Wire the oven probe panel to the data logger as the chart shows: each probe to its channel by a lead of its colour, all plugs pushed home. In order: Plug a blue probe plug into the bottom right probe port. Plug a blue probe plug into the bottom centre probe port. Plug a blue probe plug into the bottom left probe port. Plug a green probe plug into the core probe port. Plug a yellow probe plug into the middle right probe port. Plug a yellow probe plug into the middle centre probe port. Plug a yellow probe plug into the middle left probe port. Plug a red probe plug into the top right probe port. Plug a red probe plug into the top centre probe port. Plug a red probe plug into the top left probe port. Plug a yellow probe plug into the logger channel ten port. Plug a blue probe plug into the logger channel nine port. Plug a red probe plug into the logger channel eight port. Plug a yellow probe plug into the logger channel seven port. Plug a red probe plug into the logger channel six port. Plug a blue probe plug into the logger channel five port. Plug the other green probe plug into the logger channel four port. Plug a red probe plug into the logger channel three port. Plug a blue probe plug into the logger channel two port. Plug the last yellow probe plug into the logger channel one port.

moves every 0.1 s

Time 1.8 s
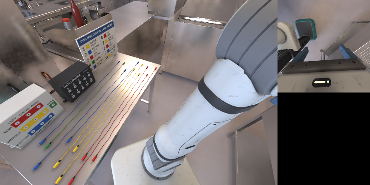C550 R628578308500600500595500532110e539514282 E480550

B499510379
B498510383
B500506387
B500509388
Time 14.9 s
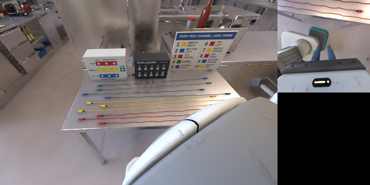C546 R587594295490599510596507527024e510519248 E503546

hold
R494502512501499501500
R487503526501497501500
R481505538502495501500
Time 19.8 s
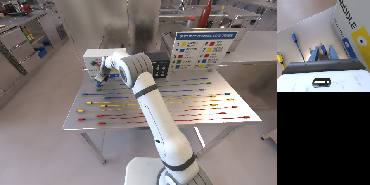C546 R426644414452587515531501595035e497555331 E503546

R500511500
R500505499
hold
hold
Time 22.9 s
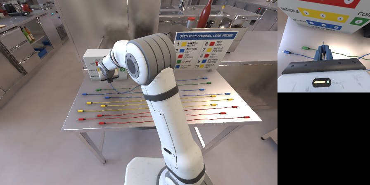C546 R451630407486586549596500528013e505533310 E503546

R514511500500519500500
R512512506500515500500
R509513514500510501500
R506512520500506500500
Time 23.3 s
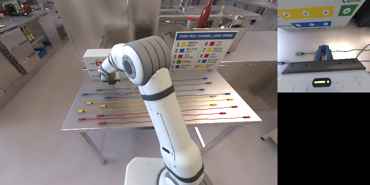C546 R456635409496586552600500507013e503535313 E503546

R502508523500504500500
R499504520
R499501515
R500499507
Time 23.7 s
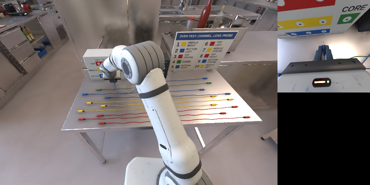C546 R457637417498586551600500503013e501540319 E503546

R500499502
hold
hold
hold
R502499505
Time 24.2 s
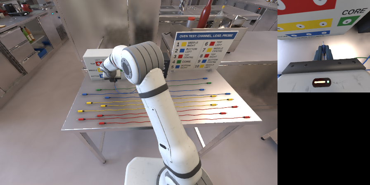C546 R457637418498586552600500504013e501540319 E503546

R504497510
R503498512
R500498510
R499499506
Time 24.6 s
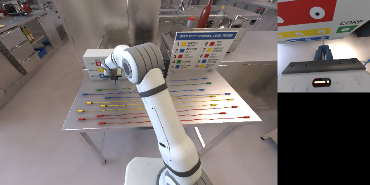C546 R458636423498586552600500503013e502542321 E503546

hold
hold
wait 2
R501500503
R501500507
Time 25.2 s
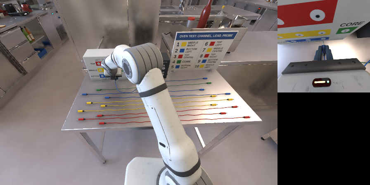C546 R458636424498586552600500504013e501543322 E503546

R501500510
R500500509
R500499506
hold
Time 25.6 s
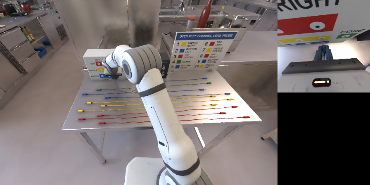C546 R458636427498586551600500504013e501544324 E503546

hold
hold
R500500506
R500500510
R500500511
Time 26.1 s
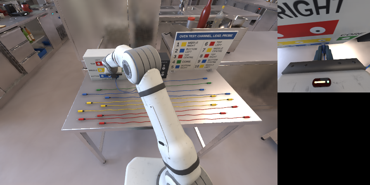C546 R458636428498586551600500504013e501545325 E503546

R500501513
R500501512
hold
hold
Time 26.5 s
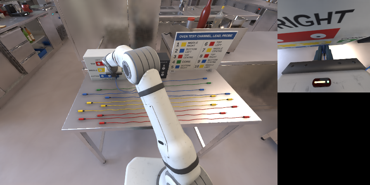C546 R458636430498587550600500503013e501547327 E503546

R500500506
R500500504
R500500501
R501500499
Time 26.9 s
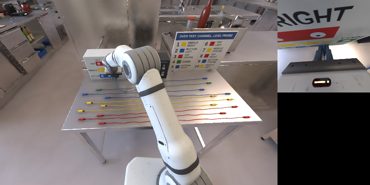C546 R458636429498586551600500503013e501546326 E503546

hold
hold
R500500500500500500512
hold
hold
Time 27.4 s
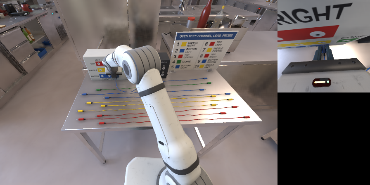C546 R458636429498586552600500504020e501546325 E503546

R500500501
hold
hold
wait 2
R501492489
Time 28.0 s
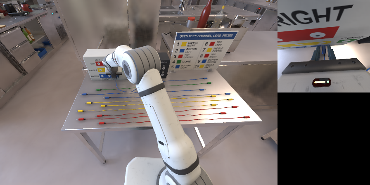C546 R458636429498586552600500504025e501546325 E503546

R501485480500499500500
R499483478500494500500
R498489482500488500500
R497493484500484500500
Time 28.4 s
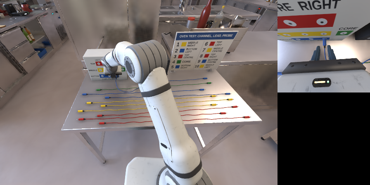C546 R457631421493586551599500513025e504539319 E503546

R496492483500482500500
R496492483500481500500
R496493483500480500500
R496494482499481499500
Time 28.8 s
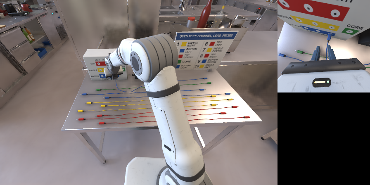C546 R456628414479585548592500540025e508534314 E503546

R495494482499481499500
R495495482500481500500
R496497482500481500500
R497498482500480500500
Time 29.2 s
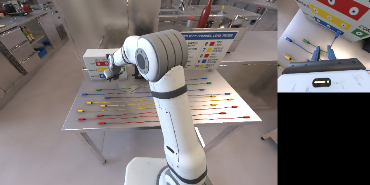C546 R453626406468586540577500563025e511530310 E503546

R496499482500480500500
R496500482500481500500
R496501481500481499500
R497503481499480499500
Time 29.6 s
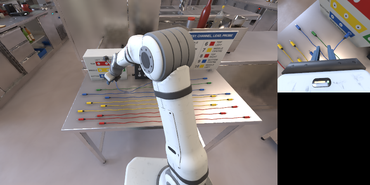C546 R452626398458586529556499583025e513529309 E503546

R497504481499480500500
R497505482500481500500
R497506483500481500500
R498506484500481500500
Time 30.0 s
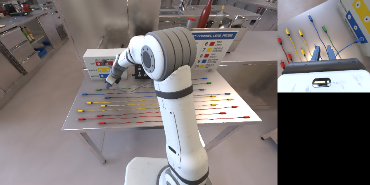C546 R450628390452586515530500595025e514529309 E503546

R498506486500481500500
R497506486500483500500
R496509486499486500500
R495515489499489500500
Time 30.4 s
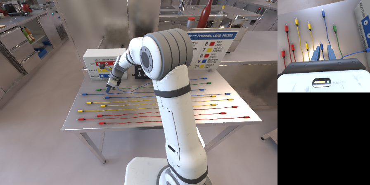C546 R449631384449586503505500600025e513530311 E503546

R494519494500491499500
R496513497
R499504499500499500500
hold
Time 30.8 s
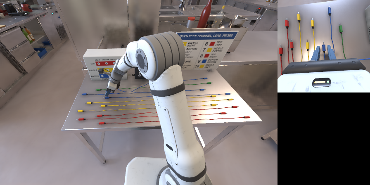C546 R447636382450587498497500600025e511533314 E503546

R500500500
hold
hold
hold
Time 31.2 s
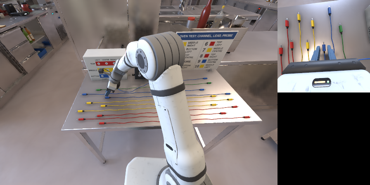C546 R447636382450586498497500600025e511533314 E503546

R499507500
R497513499
R497516499500501500500
R498516499
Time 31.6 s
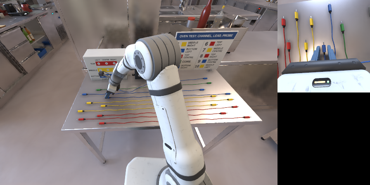C546 R446642382450586499498500600025e510534316 E503546

R499515500
R500512500
R500508500
R500504500
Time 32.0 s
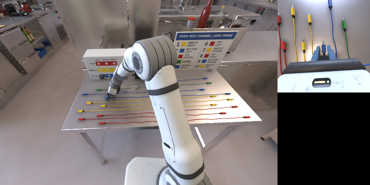C546 R446646382450586499498500600024e509536318 E503546

R500502500500500500476
hold
hold
hold
hold
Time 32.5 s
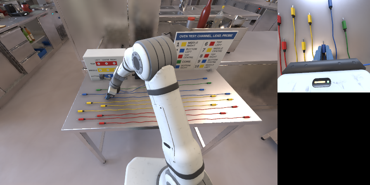C546 R446646382450586499498500600013e509536318 E503546

hold
hold
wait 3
R502490500500502500500
R503478502500505500500
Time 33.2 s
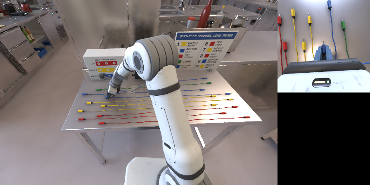C546 R447643382450586500500500600013e509535317 E503546

R503473505500510500500
R500478509500514500500
R498482511500517500500
R498483511500519500500
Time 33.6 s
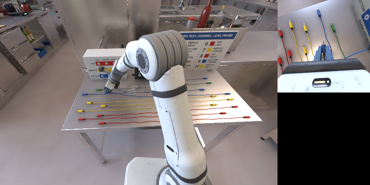C546 R447634386451586511522500597013e511531312 E503546

R498483511500519500500
R497484512500519500500
R498485513500519500500
R498487513500519500500
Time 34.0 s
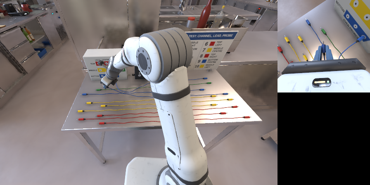C546 R446627392456586524549500587013e512529308 E503546

R498490513500519500500
R498493512501519500500
R499496512501519500500
R499498512500519500500
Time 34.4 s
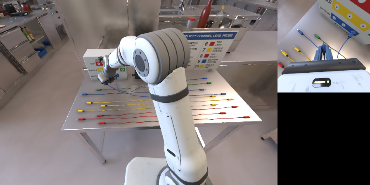C546 R445625397465586536571500570013e510529306 E503546

R498502512500520500500
R498505512500520501500
R499507512500519501500
R500509512500519500500
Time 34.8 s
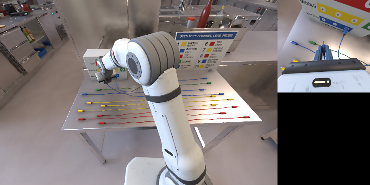C546 R445627402476586545588500547013e506531308 E503546

R500510511500520500500
R499509511500520500500
R500508511500519500500
R500509512500518500500
